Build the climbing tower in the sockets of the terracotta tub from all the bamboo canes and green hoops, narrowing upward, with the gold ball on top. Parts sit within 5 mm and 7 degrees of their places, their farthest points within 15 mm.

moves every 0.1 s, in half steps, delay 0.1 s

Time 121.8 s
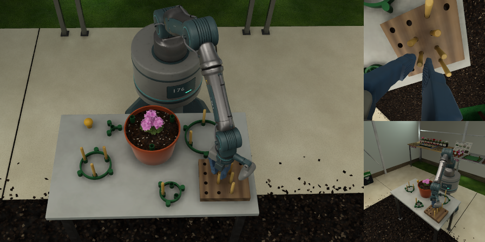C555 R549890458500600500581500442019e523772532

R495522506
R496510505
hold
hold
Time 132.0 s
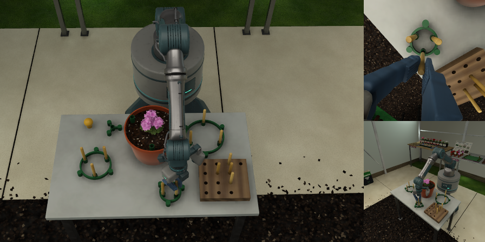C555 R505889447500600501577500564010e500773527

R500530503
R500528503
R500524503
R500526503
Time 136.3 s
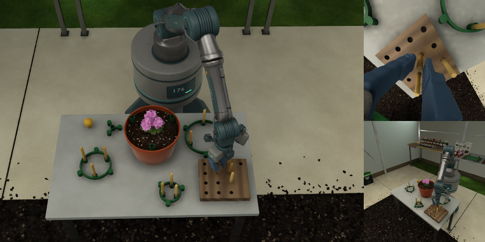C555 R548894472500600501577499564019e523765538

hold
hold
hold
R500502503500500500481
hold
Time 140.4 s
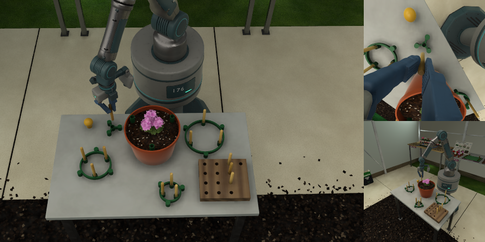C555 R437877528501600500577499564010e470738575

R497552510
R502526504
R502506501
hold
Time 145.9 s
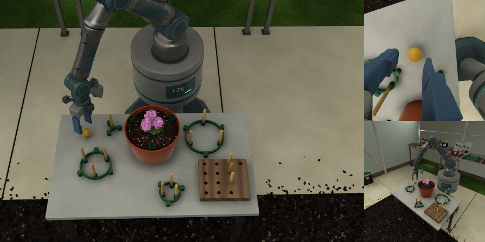C555 R409896525500600501548499588052e448754564

hold
hold
R502530501
R503558503498500499500
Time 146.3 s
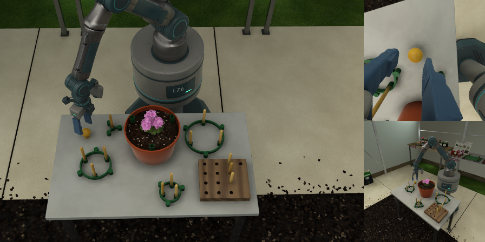C555 R409897525500600501547500588052e448755563

R503572503
R499562502
R497546497
R495528493
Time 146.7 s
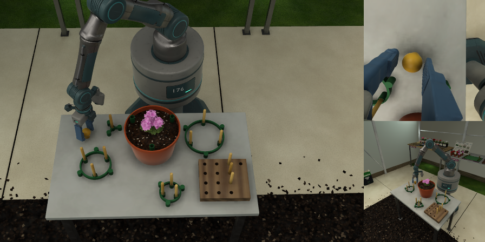C555 R409910525501600500547500588052e442762558

R498512493
hold
hold
R500500503500498500460
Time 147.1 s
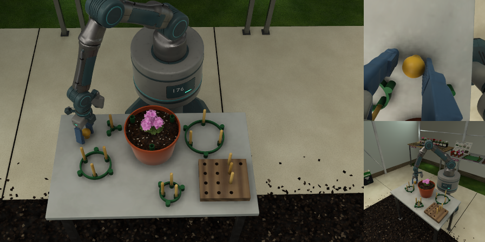C555 R409912524500600500547500588052e441765556

R500500503500500500460
R500502503500500500460
R502502501500500500464
R502498501
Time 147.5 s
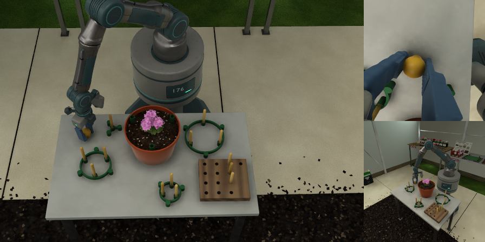C555 R409912524500600500547500588035e440765556

R502478501
R503452503499502502500
R512426504499510502500
R526414506500518500500
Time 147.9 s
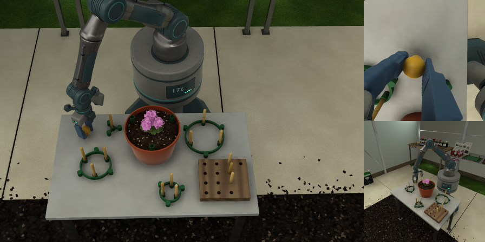C555 R409906524500600500548500588035e443762558

R546410510501522498500
R560412512501524498500
R570416516500524500500
R575422515498526499500
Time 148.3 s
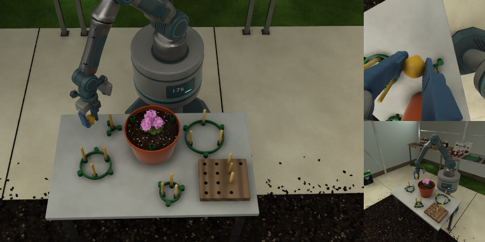C555 R419888526499600500561500579035e454749566

R583436516500524497500
R584454517501522498500
R571488514501520498500
R551514510500516497500
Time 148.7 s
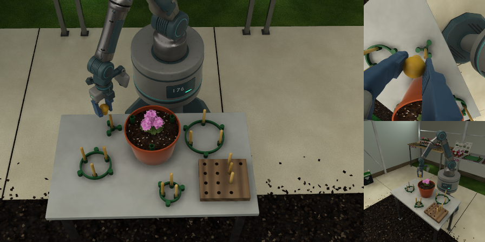C555 R435875529499600500574501568035e469738576

R525520507500508497500
hold
hold
R502502501
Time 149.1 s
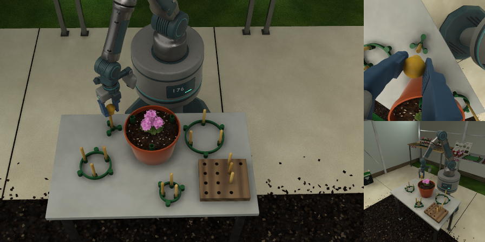C555 R440878530500600500577500564035e471738576

R500504503
R494516508
R487526515
R486532514
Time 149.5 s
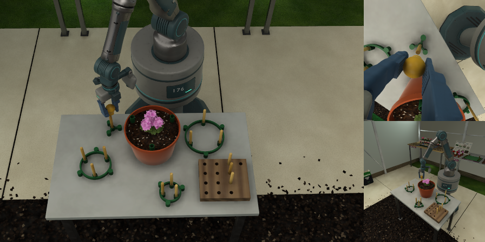C555 R439880530500600500577500564035e471738576

R491530511
R496528505
R500528503
R502526501
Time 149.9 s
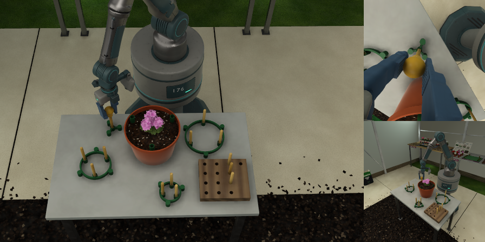C555 R437886532500600500577500564035e467741572

R500522503
R500522503
R500520503
hold
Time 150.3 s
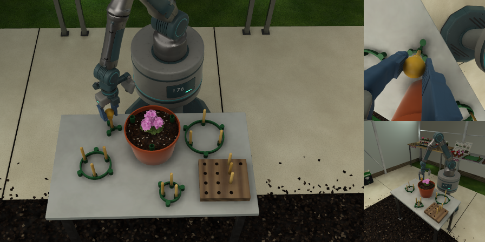C555 R437889532500600500577500564035e465743570

R502512504
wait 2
R503508503
R503504503503500500518
hold
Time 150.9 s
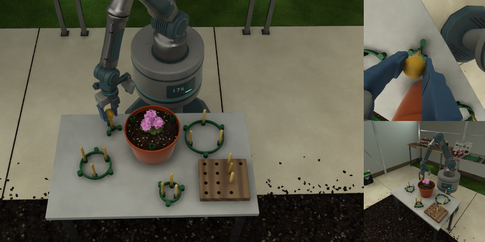C555 R437889532500600500577500564034e465743570

hold
hold
R500500503
hold
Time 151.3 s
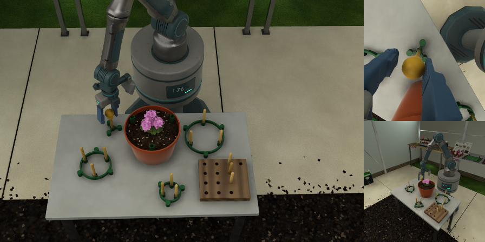C555 R437890532500600501577500564053e465743569

R500498503
R506492505
R509480508
R508456506
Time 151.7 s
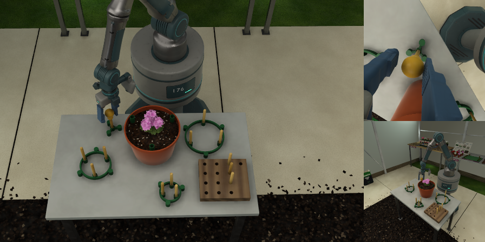C555 R438888532500600501577500564053e465743570

R505434504
R511414499
R523408493500500500466
R549416481
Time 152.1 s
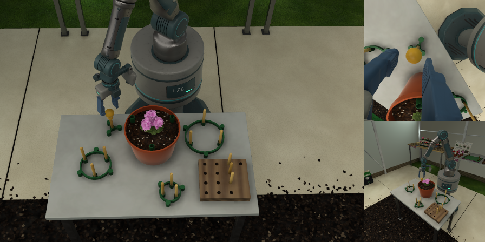C555 R440874532500600500577500564053e472737579

R572432471
R589448464
R596456462
R598462462
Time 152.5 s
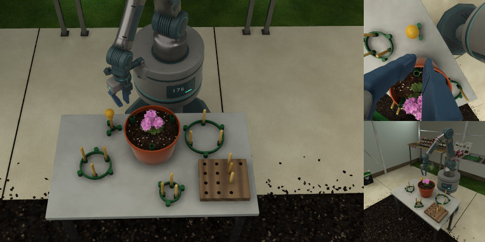C555 R454860526499600501577500564019e484732588

R600464460
R603470460
R604476458
R604486458
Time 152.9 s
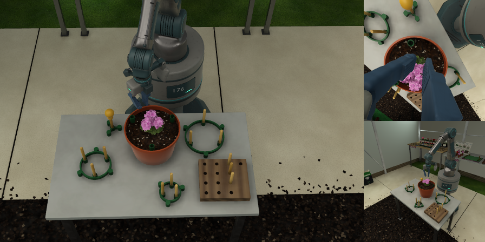C555 R474853518499600501577501564019e491731590

R604492458
R607500458
R607508458
R605516459
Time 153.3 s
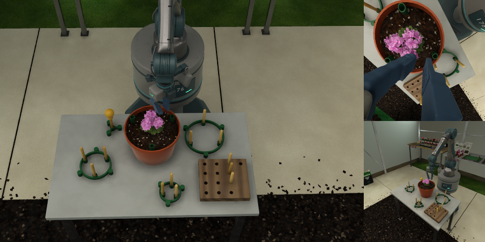C555 R495851510498600501577501564019e495731587

R604522458
R603528460
R603534460
R600540460
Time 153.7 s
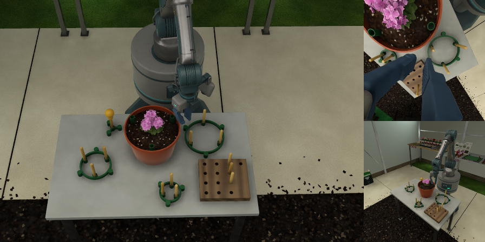C555 R516855501498600501577501564019e502734577

R600544460
R597548460
R597550460
R596554462
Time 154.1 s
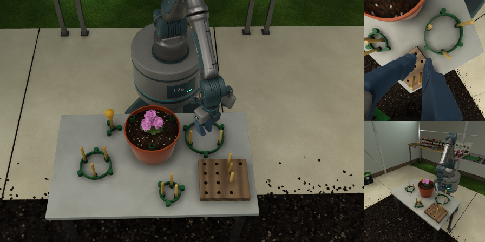C555 R536864493498600501577500564019e511741565

R593558462
R586562467
R577564470
R556562479
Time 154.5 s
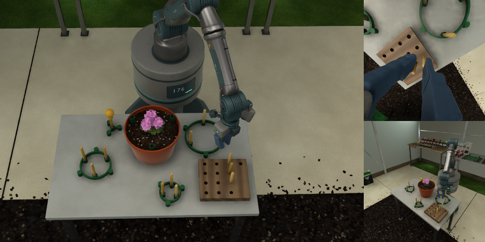C555 R554875486499600501577500564019e522750554

R534554487
R515534494
hold
R500504500498502499500
